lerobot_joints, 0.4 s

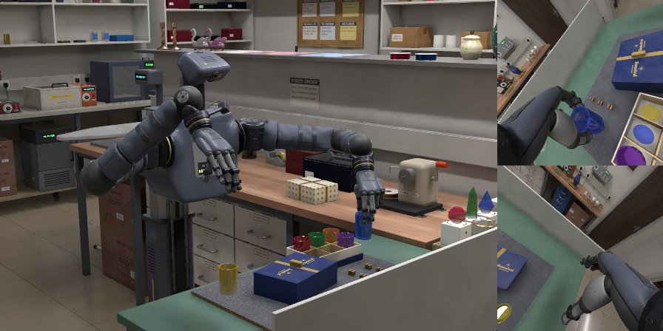R joints 84 55 -45 103 69 -102 36, 549 -308 356, 0 0 -100, 100 0 0, 96, tips 15 -12 123, 21 106 124, 4 106 125, -13 107 122, -28 104 102. L joints 81 53 -76 99 78 -61 12, 593 202 173, 0 0 -100, -82 57 0, 45, tips 15 -15 124, 23 -75 125, 6 -74 126, -10 -42 57, -22 -41 51. Torso joints 698. Base. Camera 1796 -1343 737, -73 66 -21, 67 74 -1
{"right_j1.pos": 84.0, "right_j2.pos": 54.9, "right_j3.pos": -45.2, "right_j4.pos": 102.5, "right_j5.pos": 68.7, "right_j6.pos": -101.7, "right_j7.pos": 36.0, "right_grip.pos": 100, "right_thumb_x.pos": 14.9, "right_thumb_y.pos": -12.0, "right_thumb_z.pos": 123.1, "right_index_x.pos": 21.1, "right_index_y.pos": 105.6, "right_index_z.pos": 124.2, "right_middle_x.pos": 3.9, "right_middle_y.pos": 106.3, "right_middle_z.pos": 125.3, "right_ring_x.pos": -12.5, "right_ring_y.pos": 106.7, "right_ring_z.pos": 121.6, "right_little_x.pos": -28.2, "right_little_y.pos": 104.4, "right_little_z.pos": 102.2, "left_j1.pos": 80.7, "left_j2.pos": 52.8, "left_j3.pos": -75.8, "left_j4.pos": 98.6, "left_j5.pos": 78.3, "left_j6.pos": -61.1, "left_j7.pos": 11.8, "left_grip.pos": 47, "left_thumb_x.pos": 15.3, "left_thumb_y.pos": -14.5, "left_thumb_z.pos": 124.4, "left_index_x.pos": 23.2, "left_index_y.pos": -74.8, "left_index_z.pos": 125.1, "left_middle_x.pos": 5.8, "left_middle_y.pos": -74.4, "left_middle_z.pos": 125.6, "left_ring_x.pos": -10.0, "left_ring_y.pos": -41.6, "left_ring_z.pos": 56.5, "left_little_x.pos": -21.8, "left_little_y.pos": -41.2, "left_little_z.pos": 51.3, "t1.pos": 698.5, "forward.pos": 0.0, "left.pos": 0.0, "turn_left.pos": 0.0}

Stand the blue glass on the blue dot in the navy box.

{"right_j1.pos": 84.0, "right_j2.pos": 54.9, "right_j3.pos": -45.2, "right_j4.pos": 102.6, "right_j5.pos": 68.6, "right_j6.pos": -101.7, "right_j7.pos": 36.0, "right_grip.pos": 100, "right_thumb_x.pos": 14.9, "right_thumb_y.pos": -12.0, "right_thumb_z.pos": 123.1, "right_index_x.pos": 21.1, "right_index_y.pos": 105.6, "right_index_z.pos": 124.2, "right_middle_x.pos": 3.9, "right_middle_y.pos": 106.3, "right_middle_z.pos": 125.3, "right_ring_x.pos": -12.6, "right_ring_y.pos": 106.7, "right_ring_z.pos": 121.6, "right_little_x.pos": -28.2, "right_little_y.pos": 104.3, "right_little_z.pos": 102.2, "left_j1.pos": 79.2, "left_j2.pos": 58.4, "left_j3.pos": -76.5, "left_j4.pos": 113.7, "left_j5.pos": 80.6, "left_j6.pos": -59.6, "left_j7.pos": 10.4, "left_grip.pos": 31, "left_thumb_x.pos": 14.8, "left_thumb_y.pos": -26.6, "left_thumb_z.pos": 122.8, "left_index_x.pos": 22.7, "left_index_y.pos": -69.1, "left_index_z.pos": 124.2, "left_middle_x.pos": 6.5, "left_middle_y.pos": -68.4, "left_middle_z.pos": 123.4, "left_ring_x.pos": -9.8, "left_ring_y.pos": -42.8, "left_ring_z.pos": 55.8, "left_little_x.pos": -21.4, "left_little_y.pos": -41.1, "left_little_z.pos": 51.2, "t1.pos": 698.5, "forward.pos": 0.0, "left.pos": 0.0, "turn_left.pos": 0.0}
